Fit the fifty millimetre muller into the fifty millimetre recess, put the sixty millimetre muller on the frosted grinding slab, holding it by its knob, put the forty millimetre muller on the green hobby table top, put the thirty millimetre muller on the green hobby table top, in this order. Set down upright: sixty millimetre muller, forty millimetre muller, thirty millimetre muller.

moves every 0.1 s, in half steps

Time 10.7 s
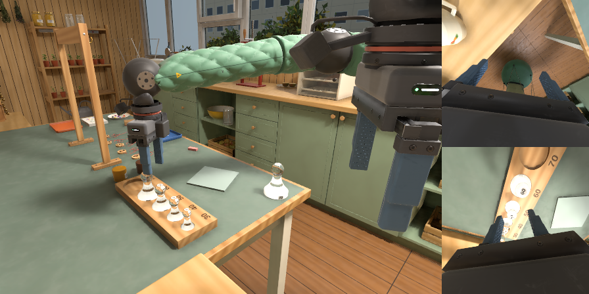C520 R455568400500600500523500597052e576499441 L540534314500600500523500597110e558497191

R451506550
R467514538
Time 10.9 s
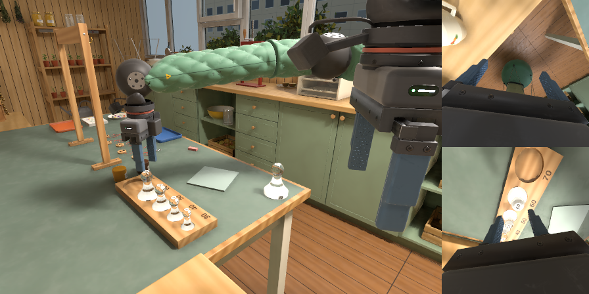C520 R450570406501600500523500597052e574502437 L540534314500600500523500597110e558497191

R485514522
R497510510
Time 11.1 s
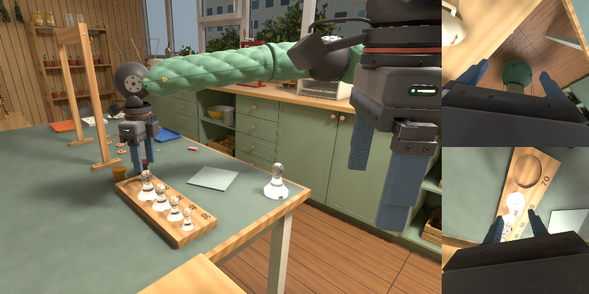C520 R448571408501600500523500597052e573504435 L540534314500600500523500597110e558497191

R503506504
hold
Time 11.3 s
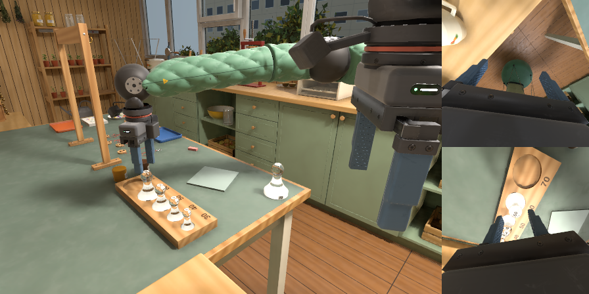C520 R448572408500600500523500597052e573505435 L540534314500600500523500597110e558497191

R504500502
hold
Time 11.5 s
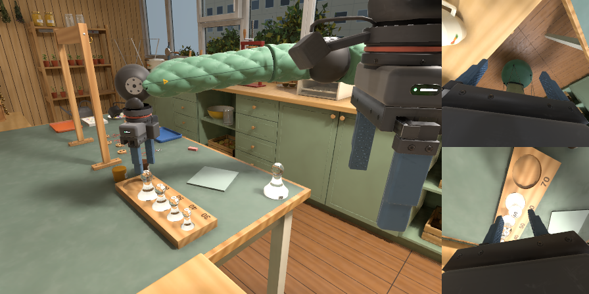C520 R448572408500600500523500597052e573505435 L540534314500600500523500597110e558497191

hold
R504496501
R504500501
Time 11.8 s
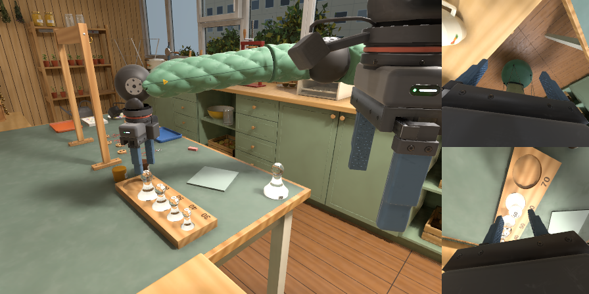C520 R448572407500600500523500597052e573505435 L540534314500600500523500597110e558497191

R504516501
R504534501
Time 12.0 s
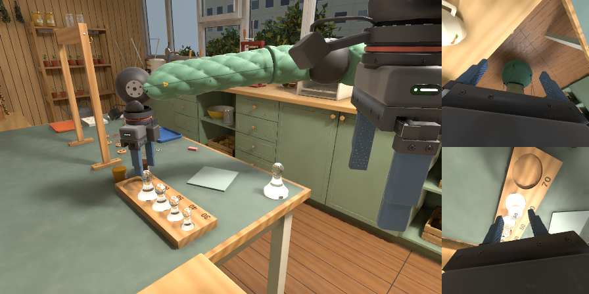C520 R449575407500600500523500597052e573506435 L540534314500600500523500597110e558497191

R504544501
R502540500
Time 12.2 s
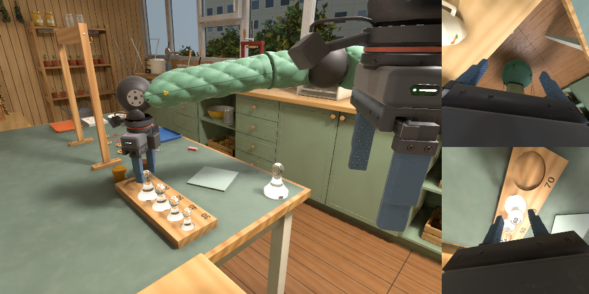C520 R448580407500600500523500597052e573508435 L540534314500600500523500597110e558497191

R504528501
R504516501
